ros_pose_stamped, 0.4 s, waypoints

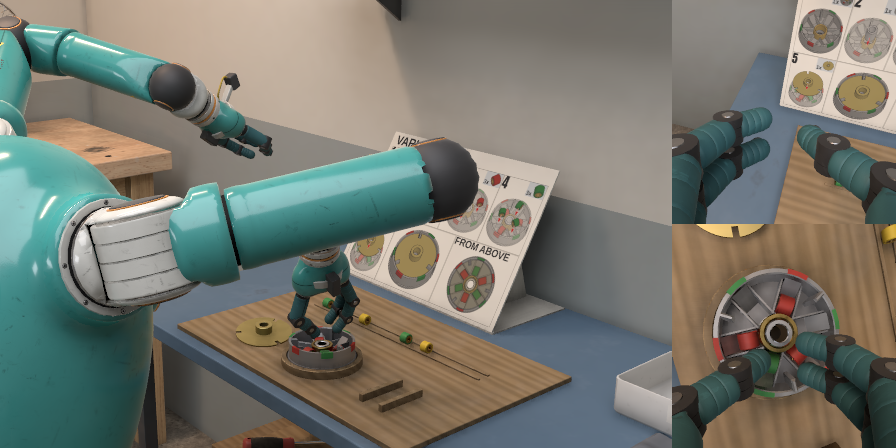R 471 -18 82, 29 29 -91, 95 -17 25, 16, tips 0 -17 146, 12 16 146, -12 16 146. L 558 284 292, 80 19 -56, 23 -97 0, 17, tips 0 18 146, 12 -16 147, -12 -17 147. Base. Camera -402 -1140 674, 60 75 -29, 78 -62 0
right_pose: {position: {x: 0.4706, y: -0.0180, z: 0.0817}, orientation: {x: -0.734, y: -0.645, z: -0.211, w: 0.015}}
right_gripper: {position: 0.0165}
right_thumb: {thumb_x: 0.0000, thumb_y: -0.0175, thumb_z: 0.1456}
right_index: {index_x: 0.0115, index_y: 0.0159, index_z: 0.1462}
right_middle: {middle_x: -0.0115, middle_y: 0.0163, middle_z: 0.1463}
left_pose: {position: {x: 0.5580, y: 0.2840, z: 0.2925}, orientation: {x: -0.877, y: -0.104, z: -0.465, w: 0.054}}
left_gripper: {position: 0.0169}
left_thumb: {thumb_x: 0.0000, thumb_y: 0.0176, thumb_z: 0.1456}
left_index: {index_x: 0.0115, index_y: -0.0160, index_z: 0.1467}
left_middle: {middle_x: -0.0115, middle_y: -0.0168, middle_z: 0.1468}
base: {forward: 0.0000, left: 0.0000, turn_left: 0.000}

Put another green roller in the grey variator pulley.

right_pose: {position: {x: 0.5499, y: -0.0174, z: 0.0905}, orientation: {x: -0.830, y: -0.455, z: -0.318, w: -0.053}}
right_gripper: {position: 0.0167}
right_thumb: {thumb_x: 0.0000, thumb_y: -0.0167, thumb_z: 0.1453}
right_index: {index_x: 0.0115, index_y: 0.0155, index_z: 0.1462}
right_middle: {middle_x: -0.0115, middle_y: 0.0162, middle_z: 0.1464}
left_pose: {position: {x: 0.5580, y: 0.2840, z: 0.2923}, orientation: {x: -0.877, y: -0.105, z: -0.465, w: 0.054}}
left_thumb: {thumb_x: 0.0000, thumb_y: 0.0169, thumb_z: 0.1456}
left_index: {index_x: 0.0115, index_y: -0.0159, index_z: 0.1468}
left_middle: {middle_x: -0.0115, middle_y: -0.0169, middle_z: 0.1467}
base: {forward: -0.0001, left: 0.0000, turn_left: 0.000}
